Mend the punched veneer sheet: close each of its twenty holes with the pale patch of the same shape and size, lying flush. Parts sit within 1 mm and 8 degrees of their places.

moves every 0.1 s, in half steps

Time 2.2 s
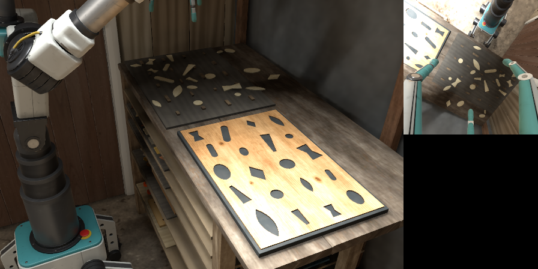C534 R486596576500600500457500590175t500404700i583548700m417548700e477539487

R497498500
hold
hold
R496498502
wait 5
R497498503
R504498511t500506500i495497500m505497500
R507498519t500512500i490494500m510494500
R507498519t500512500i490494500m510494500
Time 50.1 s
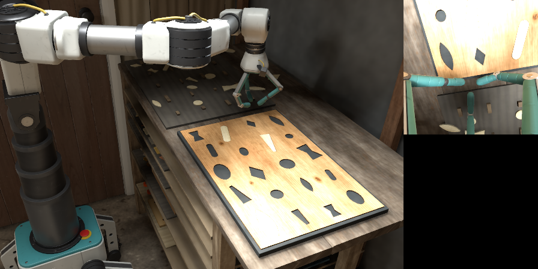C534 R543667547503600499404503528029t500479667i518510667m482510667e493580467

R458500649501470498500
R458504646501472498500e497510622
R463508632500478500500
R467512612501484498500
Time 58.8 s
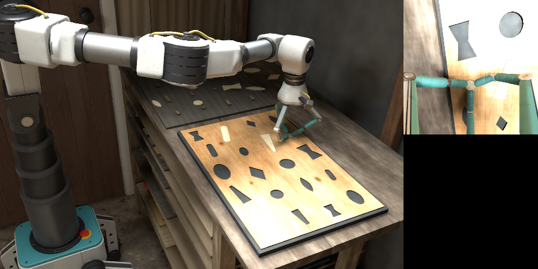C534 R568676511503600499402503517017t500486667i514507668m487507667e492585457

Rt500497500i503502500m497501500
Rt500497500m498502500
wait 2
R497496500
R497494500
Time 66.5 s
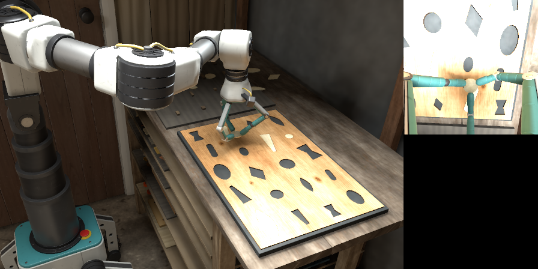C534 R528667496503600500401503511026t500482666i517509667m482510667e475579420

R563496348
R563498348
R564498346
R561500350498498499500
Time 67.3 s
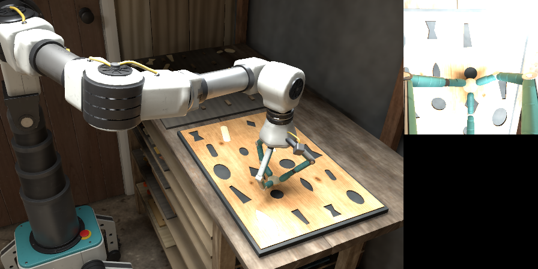C534 R549669448503600500401503510026t500482666i517509667m482510667e464580407

R507520480
R501514493
R498508499
hold
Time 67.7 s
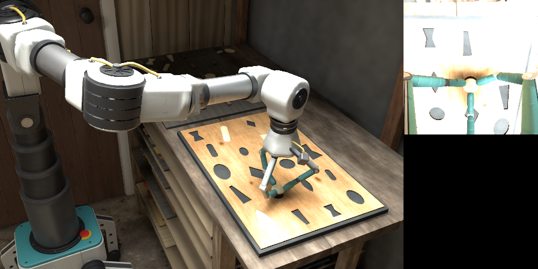C534 R550672445504600500401504510026t500482666i517509667m482510667e464580408

hold
hold
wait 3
R495504503
R495510503500502500500
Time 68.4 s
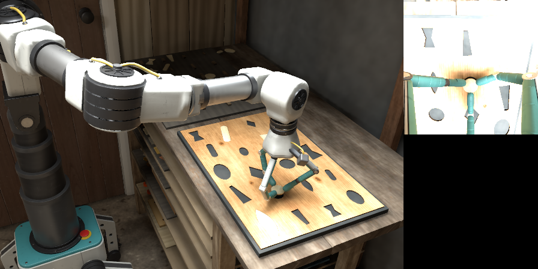C534 R550673445504600500401504510026t500482666i517509667m482510667e464581408

R496514505
R497512503
R497508503
R497506500
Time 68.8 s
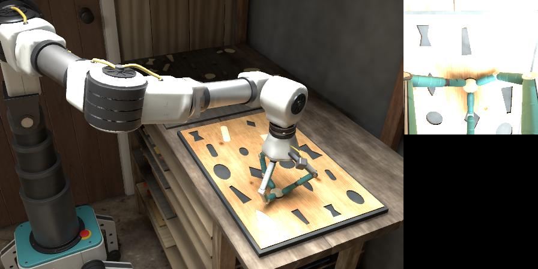C534 R550676446503600500401504511026t500482666i517509667m482510667e465581408

hold
hold
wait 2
Rt500501499i498499499m502499499
R496496502t500499500i499500500m501500500
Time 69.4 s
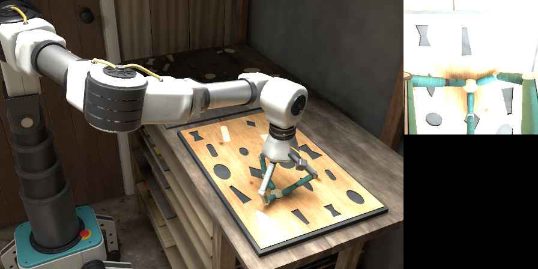C534 R550676445504600500401504511026t500482666i517509667m482510667e465581408

Ri501501500m499501500
Rt500498500i502501500m498501500
Rt500497500i503502500m497502500
Rt500496501
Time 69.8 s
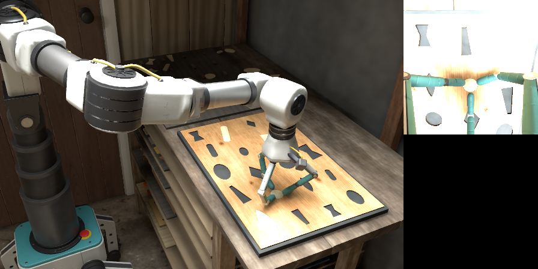C534 R550676445504600500401504511030t500480666i519510667m481511667e465581408

hold
Ri501501501m500500501
Rm500500501
R497494500
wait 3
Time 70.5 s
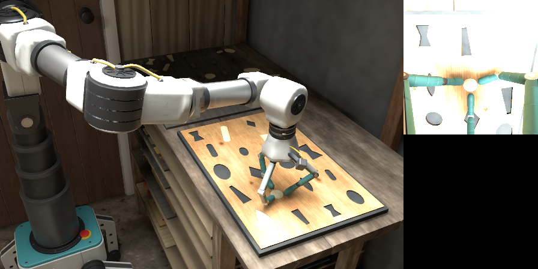C534 R550676445504600500401504511034t500477667i521512668m480512668e465581408

hold
R496484502
R493472505
R482460521
R468458543500502500500
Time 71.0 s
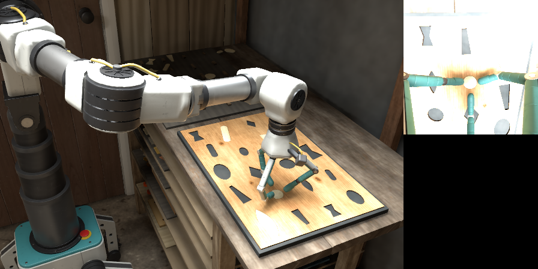C534 R549673446504600500401504511034t500477667i521512668m480512668e464581407

R442464579500504500500
R421472609500506500500
R404482629500506500500i499500500
R402488638502508501500e512494510
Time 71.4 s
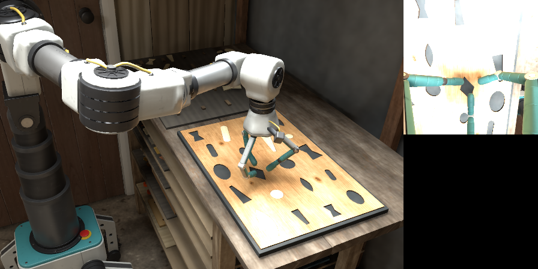C534 R538668462504600499401504514034t500477667i520512668m480512668e463580406

R404494639502508501500
R405496640502508501500
R405498640500506503500
R405498640500506503500
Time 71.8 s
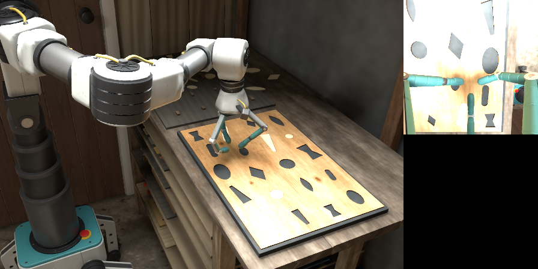C534 R521667486504600499402504518034t500477667i520512668m480512668e468580411

R407498641502506501500e553498564
R408498643502508501500e556498575
R408498643e559500585
R408498643500506500500e561504601
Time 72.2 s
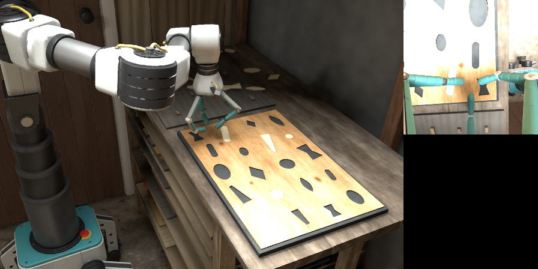C534 R506667511503600499403504522034t500477667i520512668m480512668e478579425

R408498643500506500500e559504609
R405496640500508500500e555502617
R402498638502508501500e548504621
R398498634502508501500
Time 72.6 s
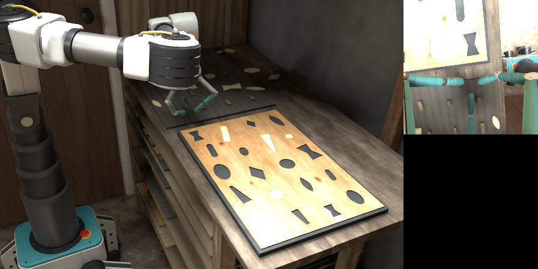C534 R490667535504600498404504526034t500477667i520512668m480512668e489580446

R392500628502506501500
R387504622502506501500
R394510604
R407514583
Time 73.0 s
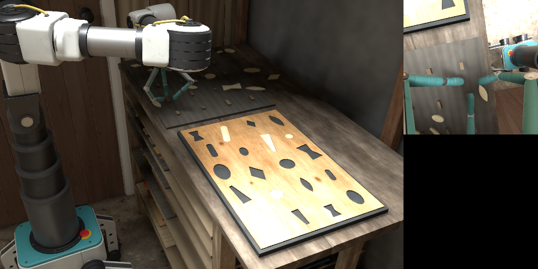C534 R472668556503600499405503530034t500477667i520512668m480512668e494582470

R432520557e500518574
R454524535e498516546
R477522517
R490518505
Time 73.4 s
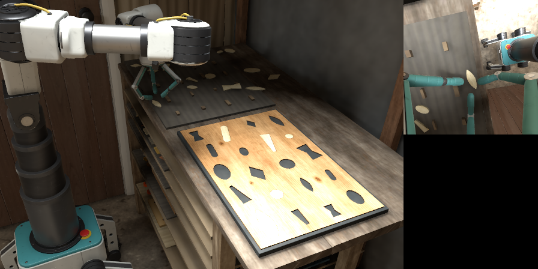C534 R463672564503600499405503530034t500477667i520512668m480512668e494585481

R497510500501502498500
hold
hold
hold
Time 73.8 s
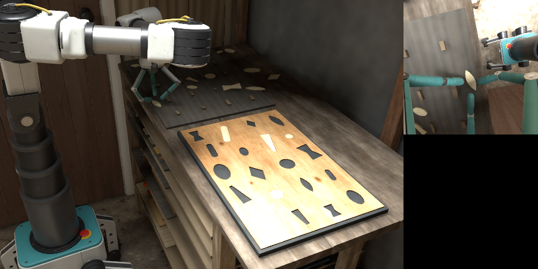C534 R463674564504600499405504531034t500477667i520512668m480512668e494586481

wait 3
R500508503500498500500
R500516503499498502500
R500524503
R499524502
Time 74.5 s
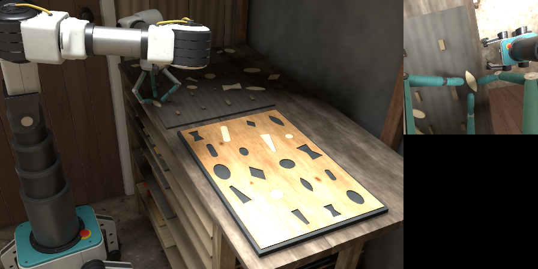C534 R463676564503600499405503530034t500477667i520512668m480512668e494587481

R499520502
R497512500
hold
hold
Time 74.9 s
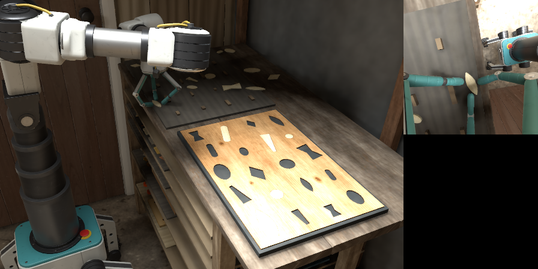C534 R463679564503600499405503530034t500477667i520512667m480512667e493589481

R497500500t500502500i498498500m502499500
Rt500504500i496497500m504498500
Rt500504500
R499500502t500504500i496498500m504498500
Rt500504501i496498501m504498501
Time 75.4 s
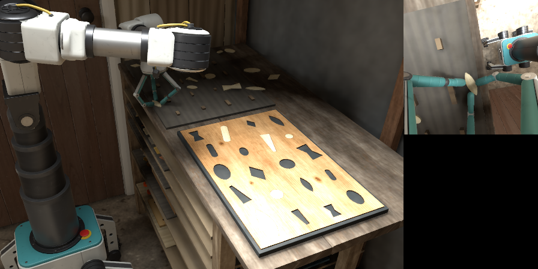C534 R463679564503600499405503530024t500482667i515509667m484510667e493589481

Rt500504501i496498501m504498501
Rt500499500i499500500m501499500
Rt500502498i495498497m504498497
Rt500504496i493496495m506497495
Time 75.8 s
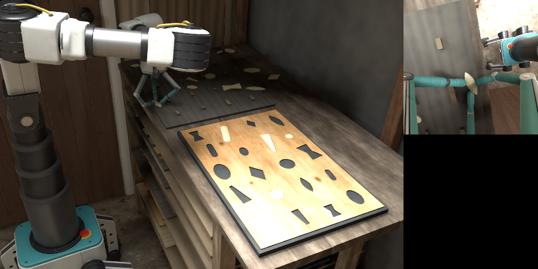C534 R463679564503600499405503530021t500483667i515508668m485509667e493589481

Rt500504498m506497497
Rt500502499i495497498m504499498
hold
hold
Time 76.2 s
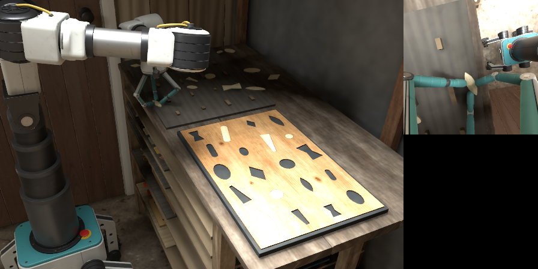C534 R463679564503600499405503530020t500484666i515508667m485508666e493589481

R497490500
R497480500
R505460494
R516446482500502500500
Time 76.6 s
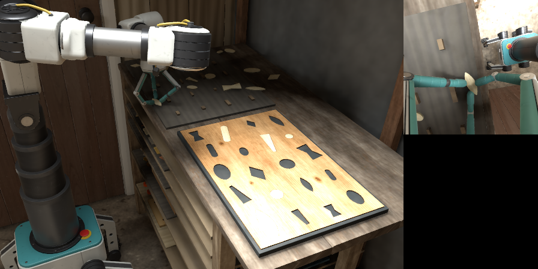C534 R463676564503600499405503530020t500484666i515508667m486508666e494588481

R548444451500504500500
R577452421500506500500i495497497m504500499
R600468396500508500500e488470368
R608480387500510500500
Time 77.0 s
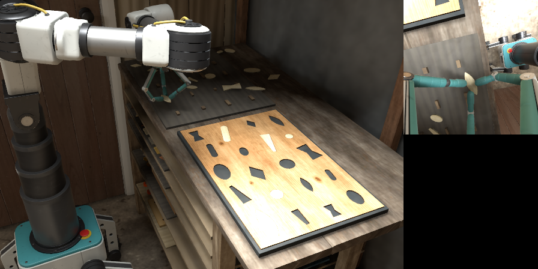C534 R475668553503600499406503533020t500484666i515508667m486508666e493582465

R611490387498510499500
R611496387498510499500m503500499
R611498387498508499500
R611498387498508499500e460494397
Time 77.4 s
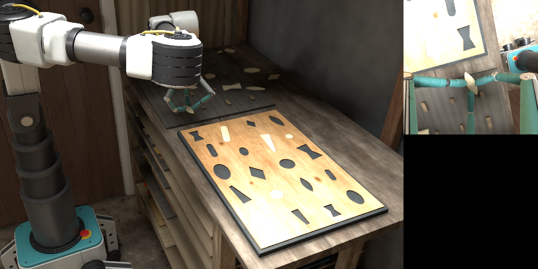C534 R494667533503600499408503538020t500484666i515508667m486508667e488581443

R611498387498510499500e459494409
R611498387498510499500e460496421
R610498389498510499500e462498430
R609498386498510499500e466498441
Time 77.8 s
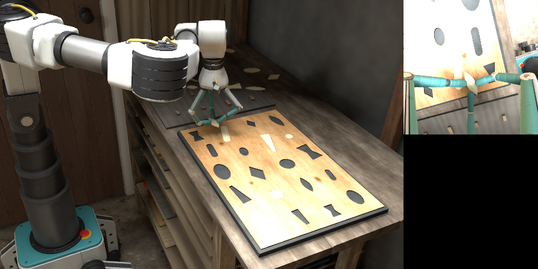C534 R514667513502600499410503543020t500484666i515508667m486508667e481580429

R611496387498510499500e471498454
R611496387500508497500e476500463
R610496389500508497500e483500474
R611498387500508497500
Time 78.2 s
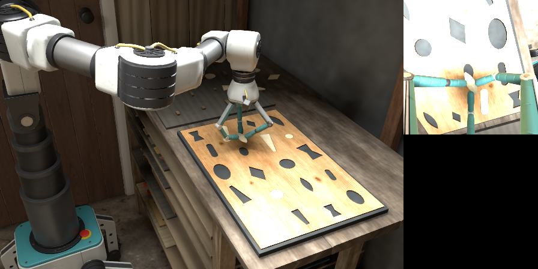C534 R533667493502600499412503548020t500484666i515508667m486508667e477579422

R611496387498510499500
R611498387498510499500
R609500386498510499500
R607500389500508497500e520504525
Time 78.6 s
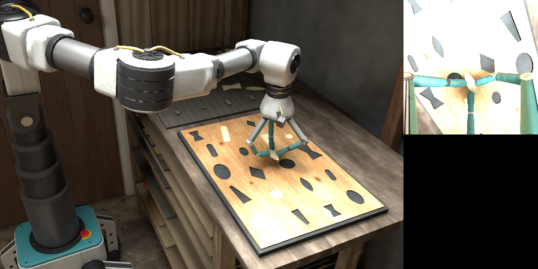C534 R553668474502600498415502553020t500484666i515508667m486508667e477580422

R596502401e524506534
R580504416e525506538
R555512442t500501500i494497496
R532520467497502497500
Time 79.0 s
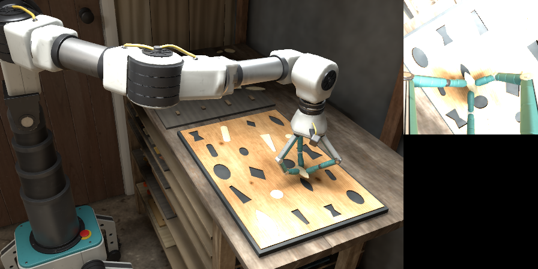C534 R568669458502600499416502555020t500484666i515508667m486508667e480581427

R512522486
R503516497
R498508499
hold
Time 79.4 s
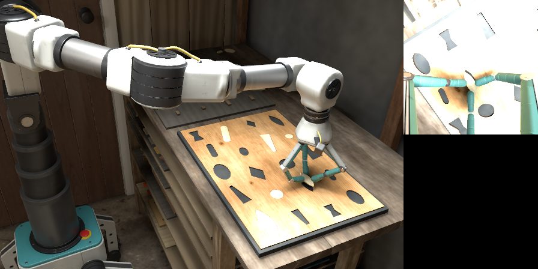C534 R570673456503600498417503555020t500484667i515508667m486508667e481582429

hold
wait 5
R496494502
hold
hold
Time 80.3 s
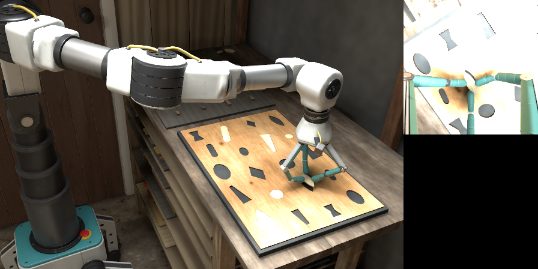C534 R570673456503600498417504555020t500484667i515508667m486508667e481582429

hold
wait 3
R497504500500504500500
R497512500500506500500t500502499m502501500
R497516500
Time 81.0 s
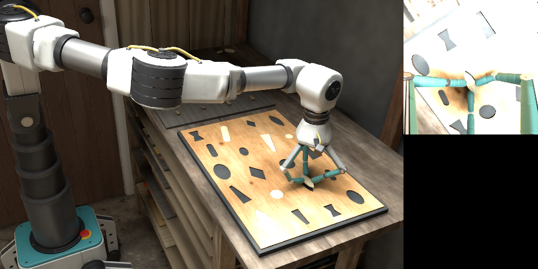C534 R570674456503600498418504557021t500484667i515508667m486508667e481583429

R496514502
R496510502
R496506502
R497502500
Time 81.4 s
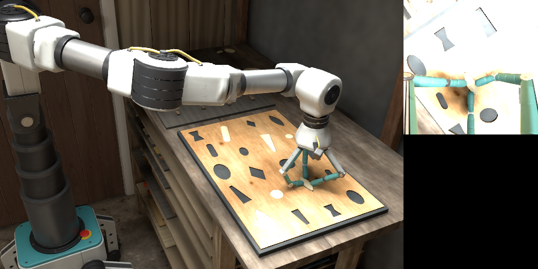C534 R570676456503600498418504557021t500484666i515508667m486509667e481584430

hold
hold
Rt500501500i497498499m501500500
Rt500499500i500500501m501500500
Ri501500500m499501500
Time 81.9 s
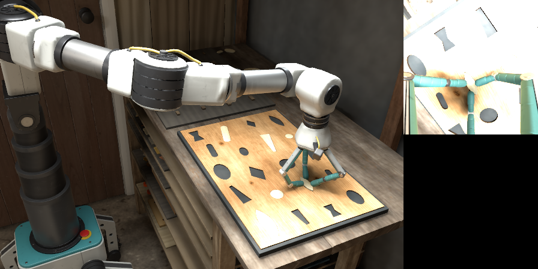C534 R570676456503600498418504557021t500484667i515508667m486509667e481584430

Rt500498500i502501500m498501500
hold
hold
R496496502
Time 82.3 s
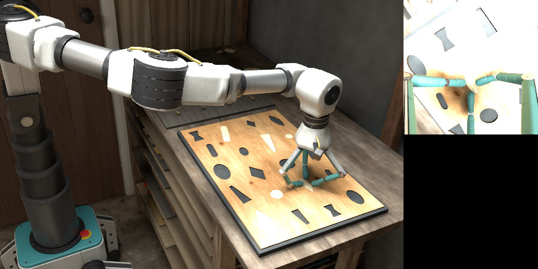C534 R570676456503600498418504557024t500482666i516509667m485509666e482584430

hold
R496494502m499501501
hold
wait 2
R496484502t500497500i502501500m497501500
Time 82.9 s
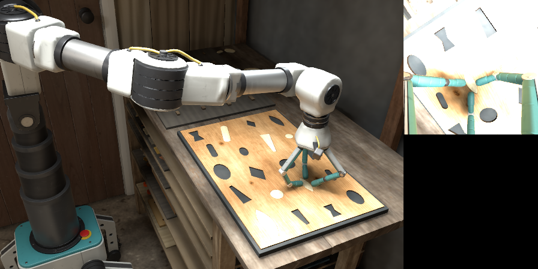C534 R570676456503600498418504557025t500482666i517509667m484510667e481584430

R495474503t500495501i504503501m496502500
R486460519t500495501m496502500
R472458542500502500500
R451460582e497484492
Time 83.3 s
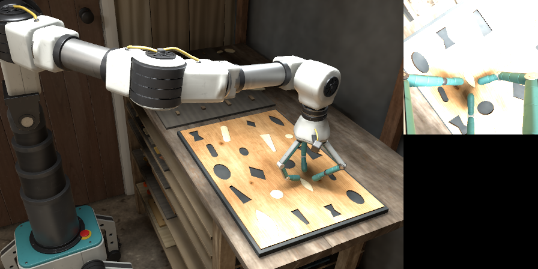C534 R569671459503600498418504558035t500476667i520512668m479512667e481582428

R432468613500502500500e498484496
R420480635500502500500e505486507
R417486642
R417494642502504501500
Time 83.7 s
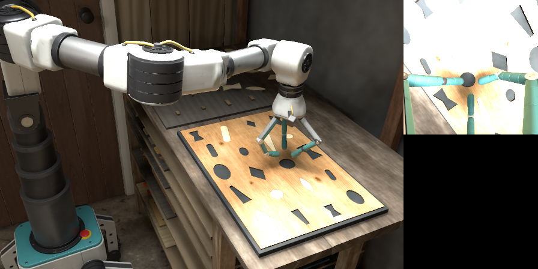C534 R557667479504600497419504559035t500476667i521512668m479512667e480579428

R417496645
R417498642e525502545
R415498644502502501500e526498552
R415496641e530498563
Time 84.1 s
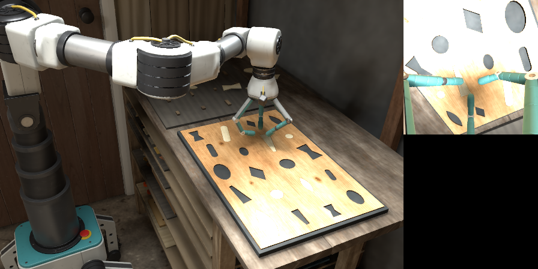C534 R543667504503600498420504560035t500476667i521512668m479512667e484579435

R417496642500504500500e529500567
R417496642e530502576
R417498642e529504583
R417498642502502501500e526504589
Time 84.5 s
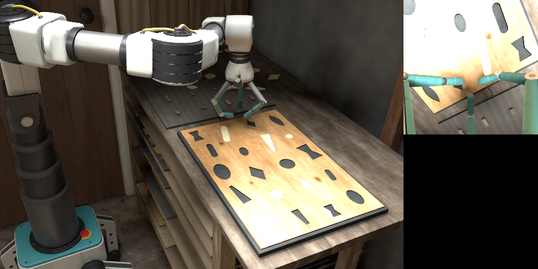C534 R529667528503600497421504561035t500476667i521512668m479512667e489579448

R415498644502502501500e524504598
R417498642502504501500e520504605
R417498642e517506612
R417498642e510506617
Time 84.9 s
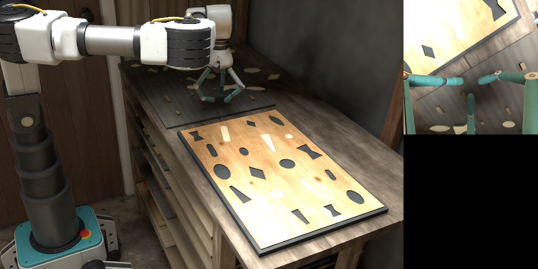C534 R516667553503600498422504563035t500476667i521512668m479512667e493579466

R414498642500502500500e503508622
R415500641e496510626
R418504638500502500500e489512628
R427510624e484514616
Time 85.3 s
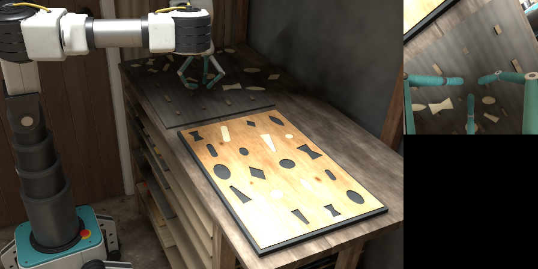C534 R501668577503600497423504564035t500476667i521512668m479512667e493580489

R438514605e481516595
R454520574503502500500e484518568
R471524546
R486524522
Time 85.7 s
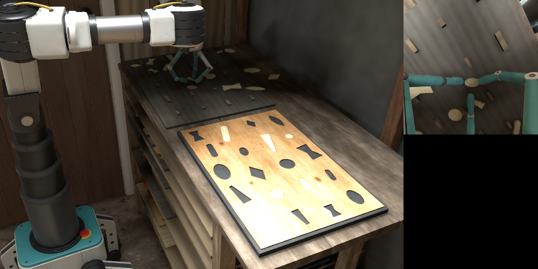C534 R493671592502600497424503564035t500476667i521512668m479512667e490583503

R493518508
hold
R497502500
hold
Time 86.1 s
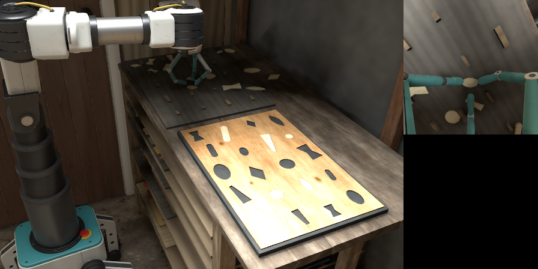C534 R492673593502600498424503564035t500476667i521512668m479512667e490584504

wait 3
R499500502
hold
hold
R497498500
hold
hold
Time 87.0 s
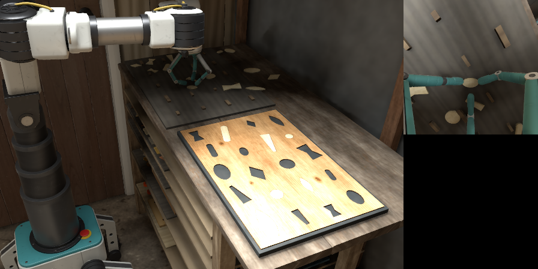C534 R492674593502600498424503564035t500476667i521512668m479512667e490585504

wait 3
R500506500498498499500
R501516498
R500524500
R500524500
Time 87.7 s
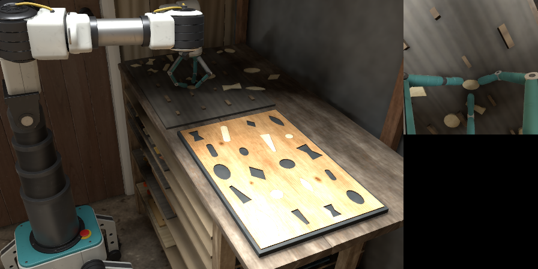C534 R493677593503600498423504564035t500476667i521512668m479512667e490586504

R497518500
R498512499
hold
hold
hold
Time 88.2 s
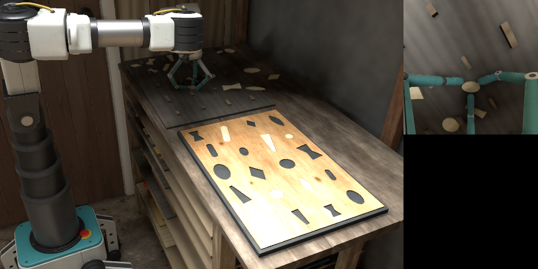C534 R493679593503600498423504564035t500476667i521512667m479512667e490587505

Rt500505500i496497500m504497500
hold
Rt500505500i496497500m504498500
Rt500505500i496498500m504498500
Rt500501500i500500501m500500501
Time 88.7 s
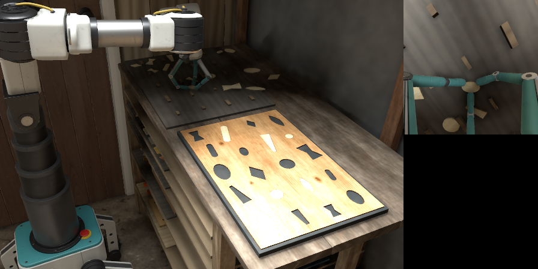C534 R493679593503600498423504564025t500483667i517509668m483510667e490587504

Rt500501499i497499499m503499499
Rt500502498i495497497m505497497
hold
Rt500503499
Ri494497497m506497498
Rt500504498i493497496m507497497
Rt500505498i492497496m507496497
